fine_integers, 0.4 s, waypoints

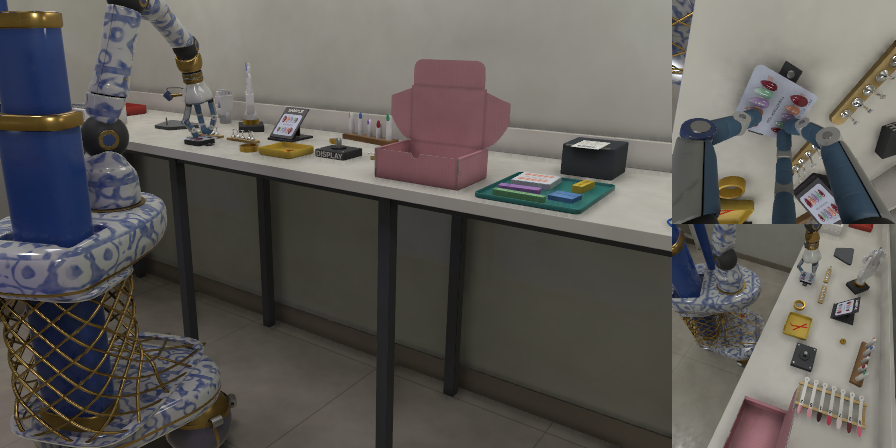R 486 -59 841, 18 -8 -98, 90 -39 19, 20, tips 0 -37 144, 8 4 147, -7 4 147. Base. Camera -1297 -922 1153, 92 24 -30, 24 -97 -1
48611,-5940,84139,24875,16272,1579,1995,0,-3669,14419,751,431,14697,-739,437,14711,0,0,0

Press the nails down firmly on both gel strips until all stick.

48500,-5887,83962,24835,16248,1611,1708,0,-3318,15007,715,428,14704,-675,421,14689,-6,7,1
